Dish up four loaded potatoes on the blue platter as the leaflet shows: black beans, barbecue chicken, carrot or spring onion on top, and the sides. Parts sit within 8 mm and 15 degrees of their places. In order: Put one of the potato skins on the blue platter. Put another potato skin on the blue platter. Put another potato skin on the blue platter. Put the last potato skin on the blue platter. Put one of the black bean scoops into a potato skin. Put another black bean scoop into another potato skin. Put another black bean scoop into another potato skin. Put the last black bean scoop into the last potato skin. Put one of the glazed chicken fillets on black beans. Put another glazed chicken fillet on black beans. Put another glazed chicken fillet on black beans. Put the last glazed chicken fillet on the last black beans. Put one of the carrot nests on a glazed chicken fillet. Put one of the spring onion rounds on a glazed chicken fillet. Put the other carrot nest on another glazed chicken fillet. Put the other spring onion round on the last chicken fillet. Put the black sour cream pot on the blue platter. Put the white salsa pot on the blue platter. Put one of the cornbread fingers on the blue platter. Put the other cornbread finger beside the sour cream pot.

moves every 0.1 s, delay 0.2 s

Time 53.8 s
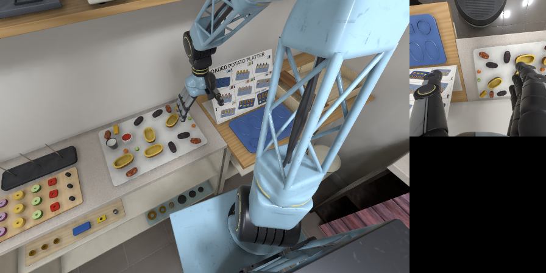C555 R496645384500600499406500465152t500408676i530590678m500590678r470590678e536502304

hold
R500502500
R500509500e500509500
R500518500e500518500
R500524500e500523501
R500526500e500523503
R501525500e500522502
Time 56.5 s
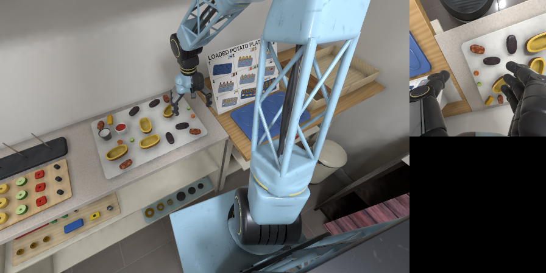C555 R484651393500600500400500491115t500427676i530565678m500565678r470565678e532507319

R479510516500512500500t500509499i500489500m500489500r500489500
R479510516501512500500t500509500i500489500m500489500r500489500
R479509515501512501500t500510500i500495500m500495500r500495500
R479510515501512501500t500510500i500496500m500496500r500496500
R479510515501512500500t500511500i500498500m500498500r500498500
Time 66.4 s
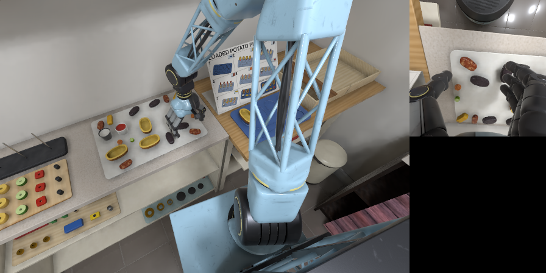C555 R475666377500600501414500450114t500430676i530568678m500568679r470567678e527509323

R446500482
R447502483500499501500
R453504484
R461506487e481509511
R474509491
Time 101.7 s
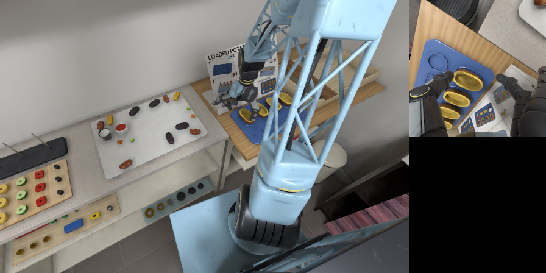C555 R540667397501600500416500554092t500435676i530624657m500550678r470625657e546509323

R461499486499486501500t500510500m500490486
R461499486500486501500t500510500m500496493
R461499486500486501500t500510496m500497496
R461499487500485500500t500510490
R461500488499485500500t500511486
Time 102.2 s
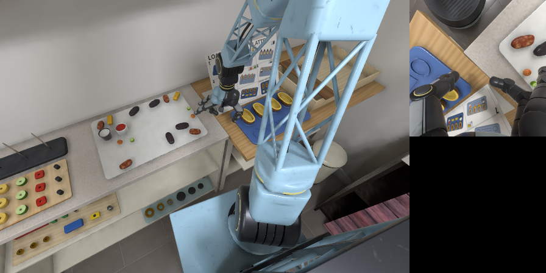C555 R520667390500600501404500530063t500448676i530624657m500535662r470625657e540507319

R461499488500485500500t500510485
R460499488500485501500t500504493
R461499488500485501500t500501496
R460500488499486500500t500500498
R460500488499486500500t500501500m500499499
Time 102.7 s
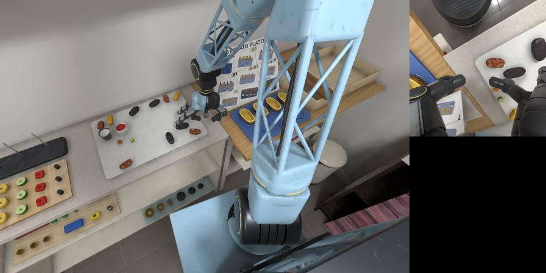C555 R500666383500600501400500503047t500463659i530624657m500533661r470625657e534507318

R460499488500485501500t500500503i500498502m500496498r500498502
R461499488500485501500t500499502i500501500m500500499r500499500
R461500488500485501500t500501499m500501500
R461502489500486500500t500502498m500502501r500501499
R465503489500487500500r500503497
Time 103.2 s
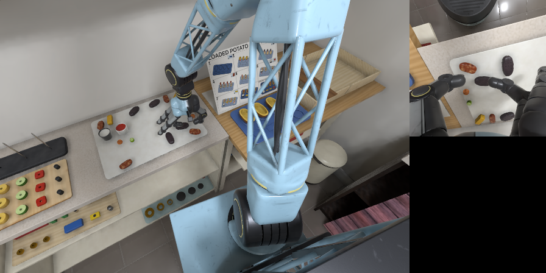C555 R479666377500600500403500476045t500463660i530625657m500531659r470623659e528508320

R469504490500489500500r500503497
R474505492500491501500i500502498r500504496
R480507494500493501500r500503497
R486508495500495501500r500503497
R492507497500496500500r500503497
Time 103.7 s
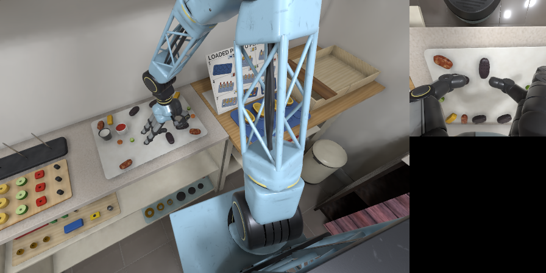C555 R463668372500600500410500457045t500465658i530623659m500533660r470620661e522510324

Rr500503497
Rr500503497
Rr500503497
R500500500r500503497
hold
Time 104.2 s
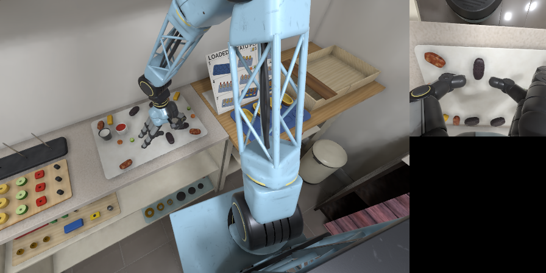C555 R460670371500600500412501452045t500465658i530623659m500533660r470618663e519512326

hold
hold
R500506500500501500500t500501500i500502498m500499500r500509492
R499513501t500500501i500501499m500497499r500508493
R499522501500501500500t500499500i500502498m500499500r500508493
R499527501500502500500t500501500i500503497
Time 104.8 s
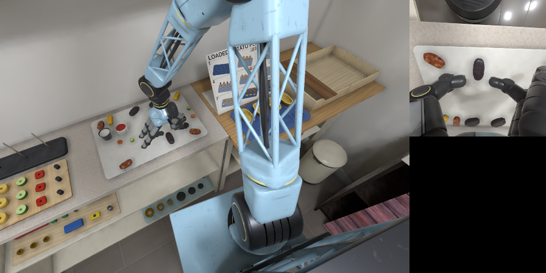C555 R459672371500600500412500453045t500465658i530622659m500533660r470618663e519512327

R499528500r500503497
R500524500t500500499i500503497m500499500r500505496
R500517500t500503500m500495500
R501511500t500506500
R500505500m500495500
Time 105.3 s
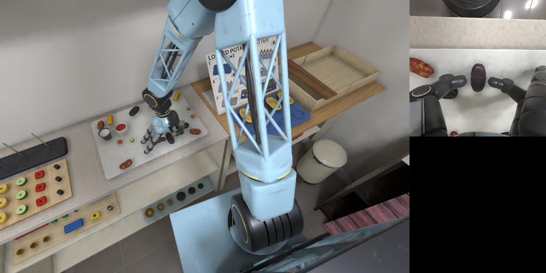C555 R459685371501600500411500455043t500465658i530622660m500531660r470620661e513518335

Rt500505500m500495501
Rt500504500
Rm500496501
Rt500498500m500499500
Rt500500499i500502498m500497499r500501499
Rt500502498i500499501m500494497r500497502
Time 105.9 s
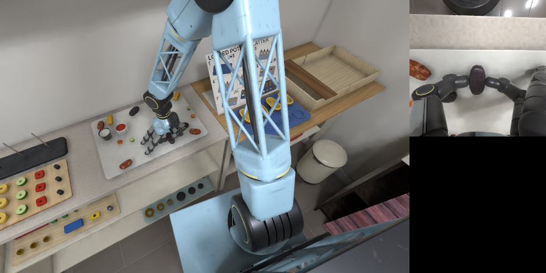C555 R459686371500600500411500455029t500471658i530621660m500524660r470623659e512519337

Rt500504498i500494505m500493497r500493506
R501500500t500503499i500491507m500495498r500491507
R501493500t500504499i500490508m500495499r500490507
R502484500r500490507
R504473501i500492506r500492506
R509466503i500496503r500492505
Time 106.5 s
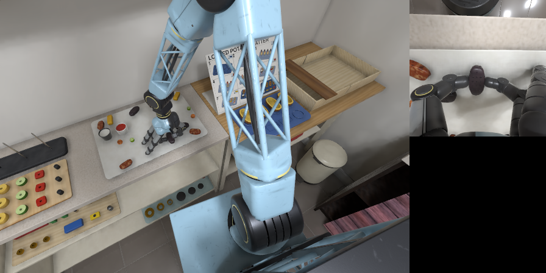C555 R459686371499600500411499455027t500472657i530617664m500522659r470616665e513519336

R524468510500500500500t500503499i500498501r500494504
R539475516499500501500r500499500
R549485520i500502499r500499500
R552492522499500501500
R552498522499499502500m500496498r500497501
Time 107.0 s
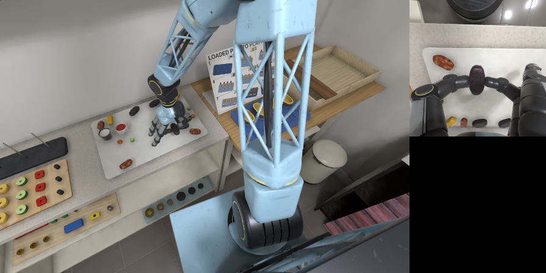C555 R468671375499600500411500455027t500472657i530607671m500522660r470605672e524512327

R553500522499499502500i500504497r500497501
R554500521499500501500i500504497e531502504
R553500521499500501500e531503504
R552500522499500501500
R552500522499500501500
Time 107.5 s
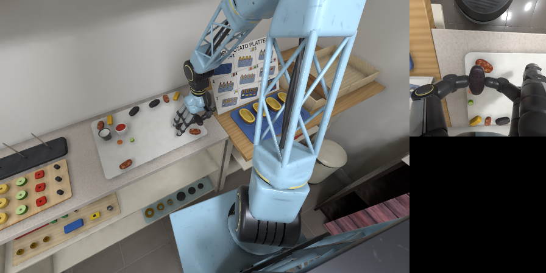C555 R495669386496600498411496454027t500472657i530608670m500522660r470602673e540510326

R552500522499500501500
R553500521499500502500
R553500522499500502500
R552500522499500501500
R552500521499500501500
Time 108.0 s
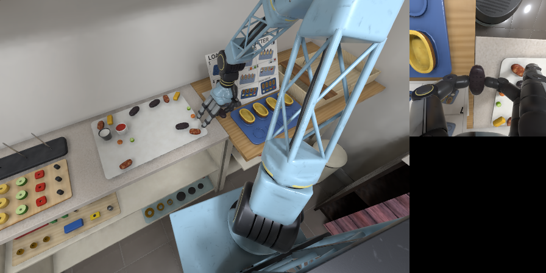C555 R525669399492600496412491454027t500472657i530608670m500522660r470601673e559514329

R552500521499500501500
R552500521499500501500
R552500522499500501500
R552500522500500501500
R552500521500500502500
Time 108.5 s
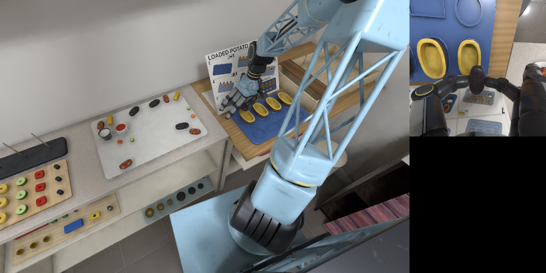C555 R549669409489599494412488454027t500472657i530608670m500522660r470601673e570518331

R552500521
R552500521499500501500
R552500522
R552500522
R552501521
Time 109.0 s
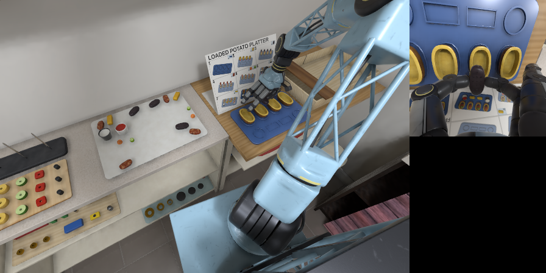C555 R576669420486599493413484453027t500472657i530608670m500522660r470601673e585526335

R550502520501499499500
R545504519
R537505516
R526507511
R516508507
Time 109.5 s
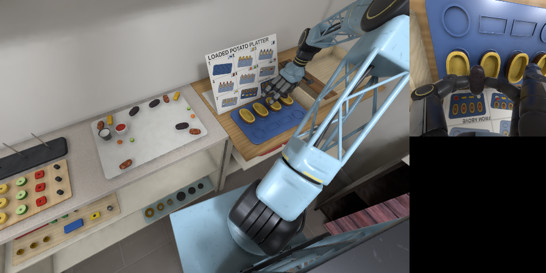C555 R602670431486599492414484452027t500472657i530608670m500522660r470601673e597537340

R507506503t500502500r500501500
R502502501
hold
hold
hold
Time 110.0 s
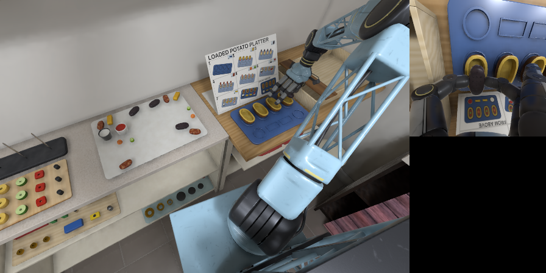C555 R611673434486599493413484452027t500472658i530608670m500522660r470603673e600542343

R499505500
R498510499500501500500
R499512500
R500509500i500503498m500497499
R500505499t500501500i500501499m500499500
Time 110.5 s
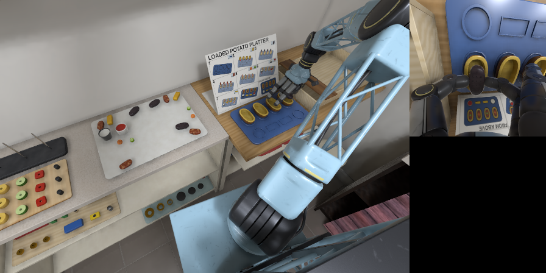C555 R610676434486599493413485453027t500472658i530608670m500522660r470602673e601543343

R500503499t500499500i500500501m500501500
Ri500499500
R500500500t500499500i500501499
Rt500498500i500499501m500501500
Rt500496500i500498502m500503500
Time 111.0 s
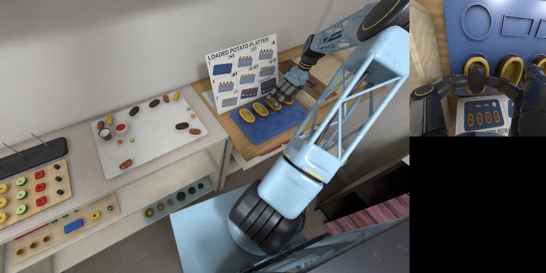C555 R610678434486599493413485453030t500471658i530607671m500524660r470602673e601544344

Rt500492501i500505496m500509500r500507496
Rt500494500i500510493r500514491
Rt500497500i500514490r500516489
R500498500t500500499i500511491m500502500r500514490
R500492500i500508494r500510492
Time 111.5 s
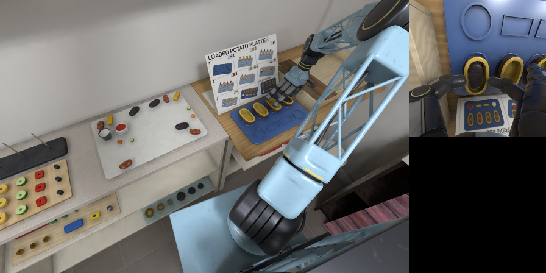C555 R610678434486599493413485453044t500464658i530616665m500532660r470614666e601544344

R498484499500499500500i500506494r500506495
R488479495500497500500
R476478489500493500500i500502498r500503497
R462483484500489499500i500503497
R453489480500487499500i500503497
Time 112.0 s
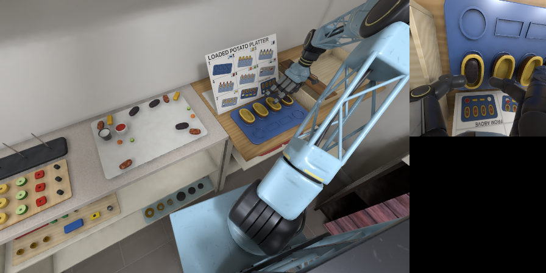C555 R606670432487599493415485449044t500465657i530620661m500532660r470622659e598538341

R449495478500486499500i500505496
R449498477501485499500i500503497
R448500477501485498500r500504496
R447500478501485498500i500505496
R447500479501485499500i500505496
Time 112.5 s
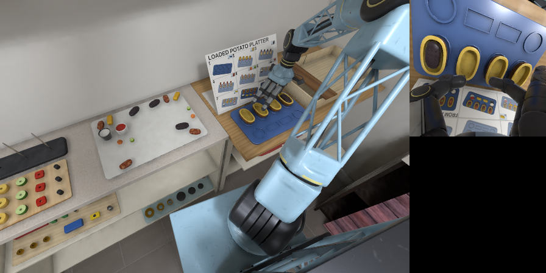C555 R580667421492599492430488429044t500465657i530620661m500532660r470622659e586527335

R448500480502485499500
R448500480502486499500
R446500481501486499500
R446500481501485500500
R447500482502485500500
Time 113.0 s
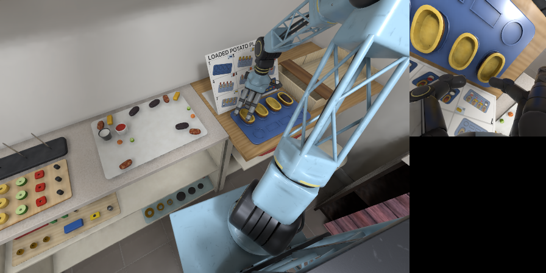C555 R553667410497600494451493413044t500465657i530625657m500532660r470622659e574519331

R447500483502485500500
R446500484502485499500
R446501485502485499500
R446500485502486500500
R446500485502486500500
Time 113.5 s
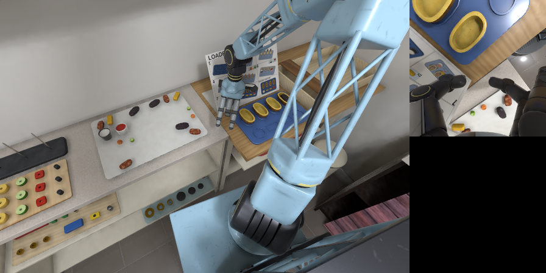C555 R525668401500600497477497403044t500465657i530625657m500532660r470622659e562516331

R446500486502486500500
R445500487501485501500
R445500488501485501500
R445502489500485501500
R446503489500486500500
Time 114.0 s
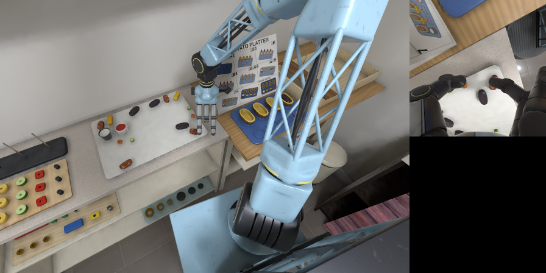C555 R497668394500600500503500400044t500465657i530625657m500532660r470622659e551515334

R453506490500487500500
R461508491500489501500
R473510494500493501500
R484510497500496501500
R493507499
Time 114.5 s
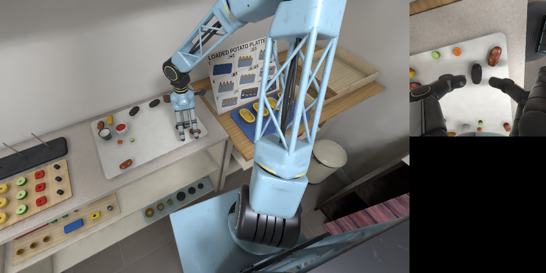C555 R475670390500600500523500403044t500465657i530625657m500532660r470622659e543519341

hold
hold
R501499500500500500500
hold
R500500500
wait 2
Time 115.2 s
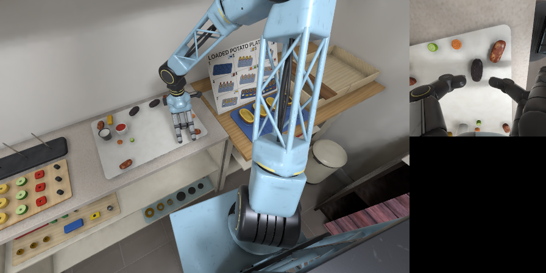C555 R473673389500600500525500403044t500465657i530625657m500532660r470622659e541521344

R499505500t500501500
R499511501
R498519502
R499523502500501500500
R499523501
R500520500t500503501m500498500r500503498
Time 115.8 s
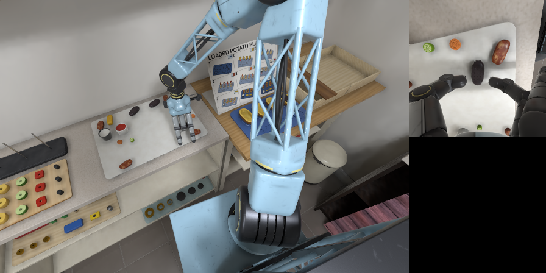C555 R472678390500600500525500403044t500466657i530625657m500532660r470622659e539523347

R500515499t500506501m500495500
R500510500t500506500
Rt500505500m500495500
Rm500496501
Rt500502500m500496501
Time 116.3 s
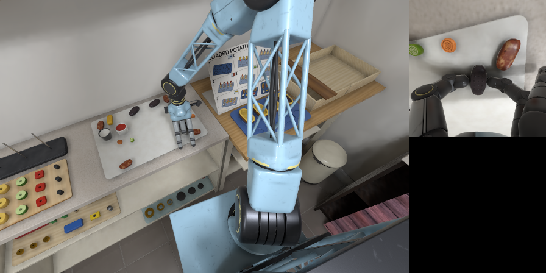C555 R472686390500600500524500403035t500470658i530625657m500528659r470624657e536528352

Rt500502500m500496501
Rt500498500m500500501
Rt500500499i500498501m500498499r500499501
R500502500t500502499i500495504m500495498r500494506
Rt500504498i500493506m500493497r500493506
R500500500t500503499i500492506m500495498r500492506
R500492499i500492506m500495499r500492506
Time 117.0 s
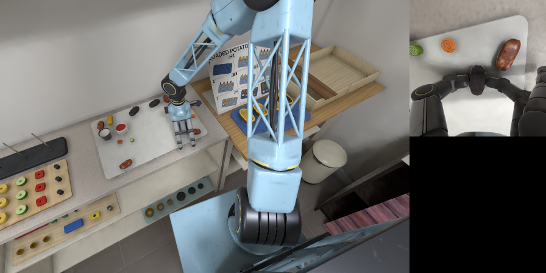C555 R472687390500600500524500403028t500472657i530622659m500524659r470622659e536528353

R501483500t500503500i500492506r500492506
R505471500500502500500i500492505m500496500r500492505
R510465501500505500500i500492505m500496499r500492505
R523468504500510500500i500492505r500492505
R535477506500516500500i500492505r500492505
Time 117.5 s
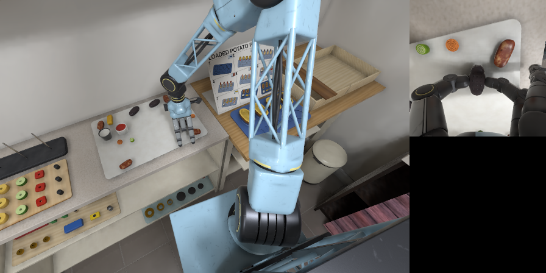C555 R473680390500600500524500403027t500472657i530611668m500523659r470612667e538524348

R543486507499520500500r500493504
R544492507499520500500
R543496508500520500500i500499500r500499501
R543499508500520500500
R543499507500519500500i500501499r500501499
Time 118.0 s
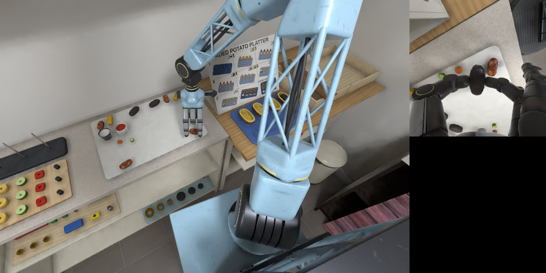C555 R490669393500600500496500400027t500473657i530601674m500523660r470601673e547516336

R544500507500519499500
R543500507500520499500
R542500507500520499500
R543499507500520500500
R543499508500519500500
